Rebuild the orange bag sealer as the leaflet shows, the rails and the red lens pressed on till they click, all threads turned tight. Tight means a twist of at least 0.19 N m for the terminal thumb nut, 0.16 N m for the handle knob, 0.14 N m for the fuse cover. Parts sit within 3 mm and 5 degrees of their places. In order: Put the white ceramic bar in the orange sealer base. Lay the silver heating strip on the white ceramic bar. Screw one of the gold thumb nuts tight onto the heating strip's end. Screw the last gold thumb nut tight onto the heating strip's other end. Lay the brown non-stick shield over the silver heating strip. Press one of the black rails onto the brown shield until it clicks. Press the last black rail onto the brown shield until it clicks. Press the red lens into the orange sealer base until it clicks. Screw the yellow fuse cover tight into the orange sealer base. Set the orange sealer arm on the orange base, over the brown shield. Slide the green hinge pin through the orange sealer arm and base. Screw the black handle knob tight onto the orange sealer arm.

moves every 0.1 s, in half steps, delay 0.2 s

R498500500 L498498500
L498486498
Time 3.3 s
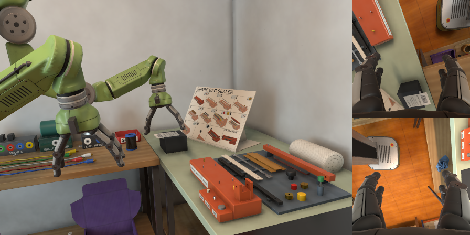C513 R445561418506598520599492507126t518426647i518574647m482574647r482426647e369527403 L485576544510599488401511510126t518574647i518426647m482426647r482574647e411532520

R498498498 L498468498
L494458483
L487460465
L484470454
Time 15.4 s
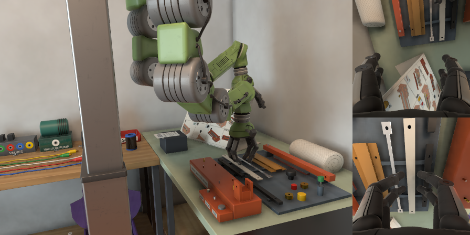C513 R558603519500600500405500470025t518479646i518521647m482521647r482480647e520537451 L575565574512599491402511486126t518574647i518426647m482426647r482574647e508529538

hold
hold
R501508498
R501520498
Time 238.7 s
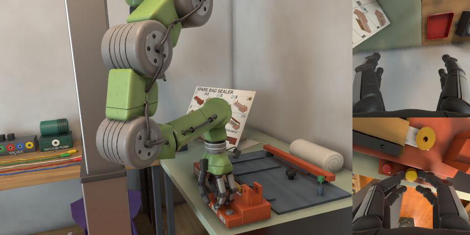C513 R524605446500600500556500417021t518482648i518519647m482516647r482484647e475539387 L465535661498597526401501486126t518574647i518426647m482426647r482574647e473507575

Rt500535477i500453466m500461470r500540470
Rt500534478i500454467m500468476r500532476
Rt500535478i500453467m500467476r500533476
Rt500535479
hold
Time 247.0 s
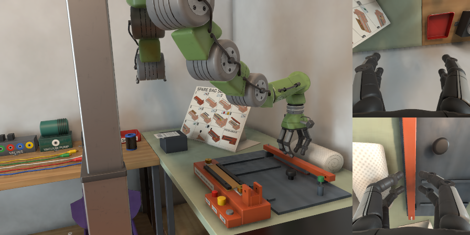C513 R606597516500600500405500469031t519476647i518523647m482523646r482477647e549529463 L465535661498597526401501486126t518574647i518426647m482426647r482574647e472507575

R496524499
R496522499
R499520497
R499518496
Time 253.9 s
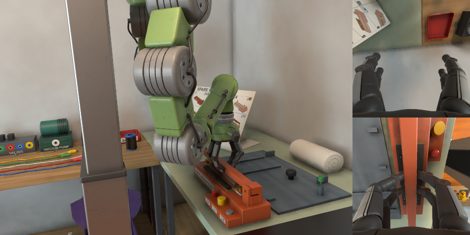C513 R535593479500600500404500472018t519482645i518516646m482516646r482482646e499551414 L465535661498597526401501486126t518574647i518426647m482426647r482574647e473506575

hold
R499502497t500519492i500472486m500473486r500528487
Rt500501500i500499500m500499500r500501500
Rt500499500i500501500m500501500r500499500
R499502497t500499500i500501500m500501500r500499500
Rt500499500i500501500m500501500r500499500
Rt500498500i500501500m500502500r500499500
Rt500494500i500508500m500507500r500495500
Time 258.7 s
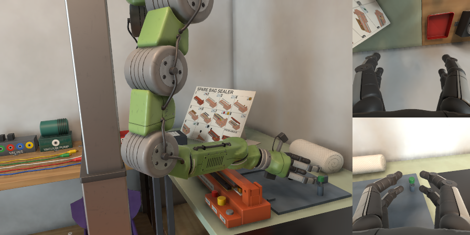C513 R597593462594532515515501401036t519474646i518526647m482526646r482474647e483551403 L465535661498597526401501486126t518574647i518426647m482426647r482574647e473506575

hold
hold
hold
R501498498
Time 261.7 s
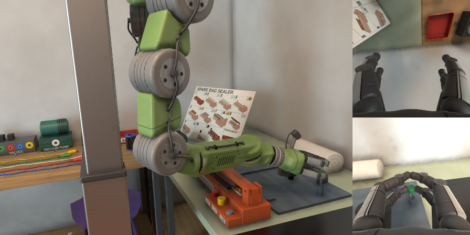C513 R607590463594531514515500401000t519492644i518505643m482514646r482485646e488553409 L465535661498597526401501486126t518574647i518426647m482426647r482574647e473506575

R487472495510504508500m500498499r500503499
R479484495517506512500m500497499
R473492493522508516500r500503499
R467496491527512520500r500504499
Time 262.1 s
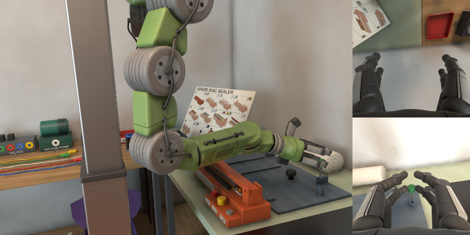C513 R606582463594532515515502401012t519486646i518513647m482516647r482484647e486552408 L465535661498597526401501486126t518574647i518426647m482426647r482574647e473506575

R465496490529512521500m500496499
R465496490527512520500
R463498489526514522500
R463498489526516522500m500495499r500504499
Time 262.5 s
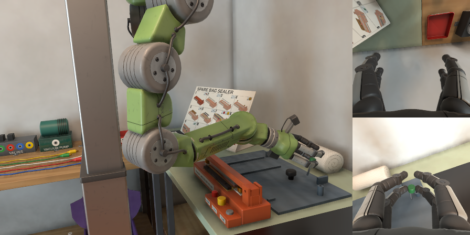C513 R599581461589543515504524403012t519486646i518514647m482515647r482485647e482550405 L465535661498597526401501486126t518574647i518426647m482426647r482574647e473506575

R465498490527516520500
R465498490525518519500r500505498
R463496489525518519500m500495498
R463496489525520519500
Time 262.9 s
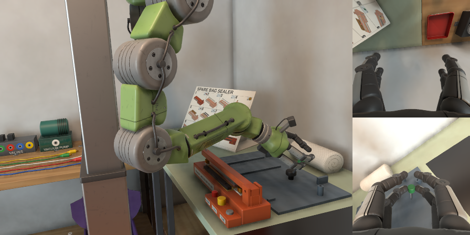C513 R590581460583554515488543410012t519486646i518514647m482515647r482485647e479547401 L465535661498597526401501486126t518574647i518426647m482426647r482574647e473506575

R463498489526520517500r500505498
R465500490524520517500m500494498r500506498
R463500489523522519500
R463498491524524517500
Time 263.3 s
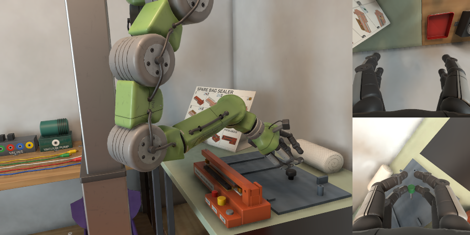C513 R583580458577562514471554421012t519486646i518514647m482515647r482485647e477545397 L465535661498597526401501486126t518574647i518426647m482426647r482574647e473506575

R462500489522524516500
R462498489522524516500m500494497
R462498487523524514500m500493497r500507497
R464500487523524514500
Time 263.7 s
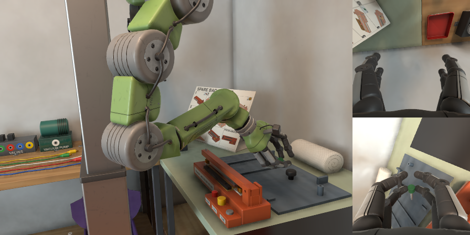C513 R574581456570570513449563441012t519486646i518514647m482515647r482485647e475543393 L465535661498597526401501486126t518574647i518426647m482426647r482574647e473506575

R462500489521526514500
R462500489521528514500
R462500487521528514500r500507498
R466500488519526513500
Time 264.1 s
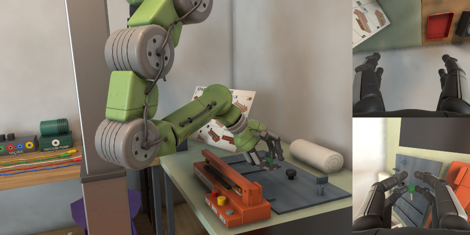C513 R565580454565575513433564464012t519486646i518514647m482515647r482485647e475540387 L465535661498597526401501486126t518574647i518426647m482426647r482574647e473506575

R478500490510516508500m500492498r500508498
R493500495
Rm500492497
Rr500508497
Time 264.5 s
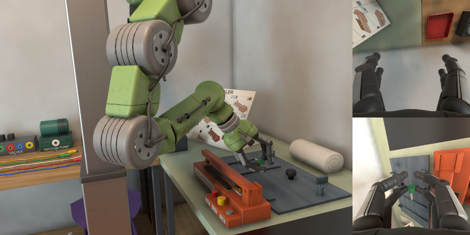C513 R558580451561579511423562485012t519486646i518514647m482515647r482485647e476538382 L465535661498597526401501486126t518574647i518426647m482426647r482574647e473506575

hold
Rm500492497
R491500495505506504500r500509497
R475500491512518508500
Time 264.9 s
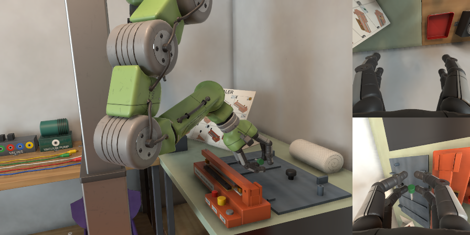C513 R558580451561579511423562485012t519486646i518514647m482515647r482485647e476538382 L465535661498597526401501486126t518574647i518426647m482426647r482574647e473506575

R464502487518528510500m500491497
R460502486518530510500r500509496
R461502484518530510500
R461504484517532512500
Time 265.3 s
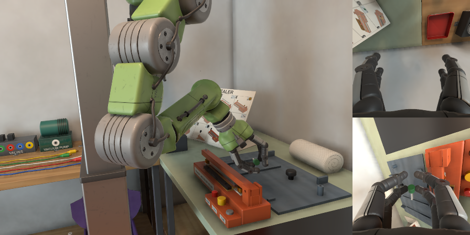C513 R553581450558581510419558499012t519486646i518514647m482515647r482486647e478536378 L465535661498597526401501486126t518574647i518426647m482426647r482574647e473506575

R462506482515532512500
R462508482514532509500
R462510480514532509500m500490497
R462510480514532509500r500509497
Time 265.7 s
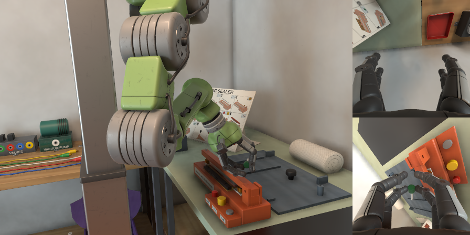C513 R545581447554584507417551523012t519486646i518514647m482515647r482486646e485533370 L465535661498597526401501486126t518574647i518426647m482426647r482574647e473506575

R463512479512534508500m500490496
R463514479512534508500
R463514479510534508500m500490496r500510497
R464514477510536508500m500490496
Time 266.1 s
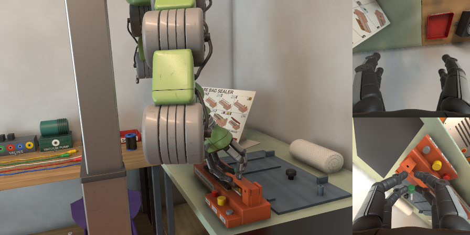C513 R536584443549587503424541551012t519486646i518514647m482515647r482486647e499531364 L465535661498597526401501486126t518574647i518426647m482426647r482574647e473506575

R464516477508536507500
R464518477506536506500
R466520477506536506500r500511496
R468520476506536506500
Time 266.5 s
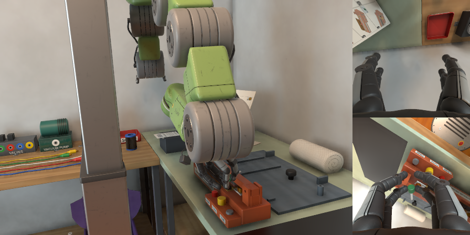C513 R527587438545589497439533572012t519486646i518514647m482514647r482485647e516531364 L465535661498597526401501486126t518574647i518426647m482426647r482574647e473506575

R470520477505536504500
R474522478503534503500
R489518483501526503500
R508510494501516503500r500511495
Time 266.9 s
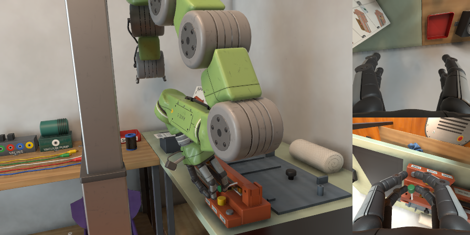C513 R520592433540591490460527588012t519486646i518514647m482514647r482485647e527532369 L465535661498597526401501486126t518574647i518426647m482426647r482574647e473506575

R517504500m500489496r500512495
R513500500500502500500
R507500498
R504500499
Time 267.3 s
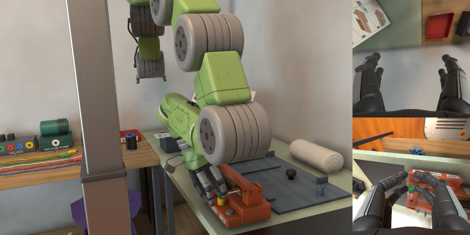C513 R521594431537592485472526592012t519486646i518514647m482514647r482486647e519533367 L465535661498597526401501486126t518574647i518426647m482426647r482574647e473506575

hold
hold
hold
hold
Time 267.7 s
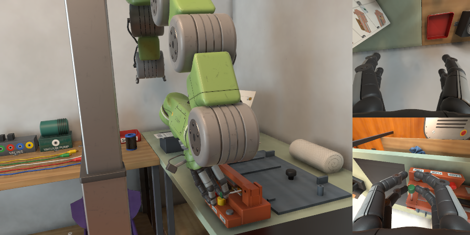C513 R522594432537592485473526593012t519486646i518514647m482514647r482486647e516533366 L465535661498597526401501486126t518574647i518426647m482426647r482574647e473506575

hold
hold
R503500497501502503500m500488496
R507500498
R504500499499502502500
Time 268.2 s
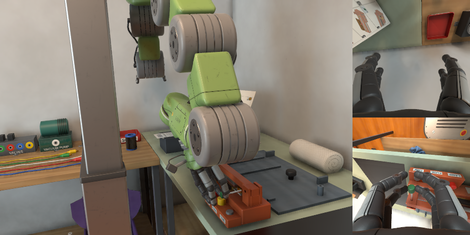C513 R522594432537592485473526592012t519486646i518514647m482514647r482486647e516533366 L465535661498597526401501486126t518574647i518426647m482426647r482574647e473506575

R503500499r500512495
Rm500488495
hold
hold
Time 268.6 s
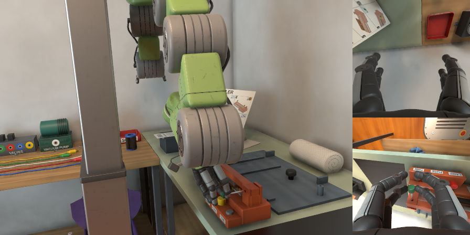C513 R523594432535592484474526593012t519486646i518514647m482514647r482486647e510533365 L465535661498597526401501486126t518574647i518426647m482426647r482574647e473506575

hold
Rr500513495
hold
Rm500487495
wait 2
R504502499499500502500
R508502501
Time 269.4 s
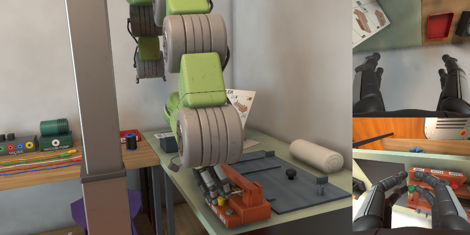C513 R523595432535592484473526593012t519486646i518514647m482514647r482486647e510533365 L465535661498597526401501486126t518574647i518426647m482426647r482574647e473506575

R506502502
R504500501
R506500500
R506500500
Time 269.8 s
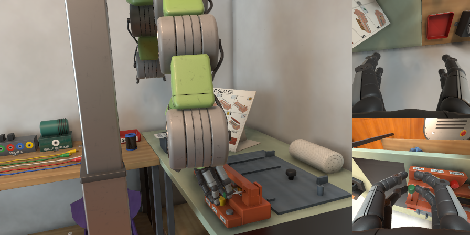C513 R524595432534592484473526593012t519486646i518514647m482514647r482486647e506534365 L465535661498597526401501486126t518574647i518426647m482426647r482574647e473506575

hold
hold
hold
hold
Rm500486495
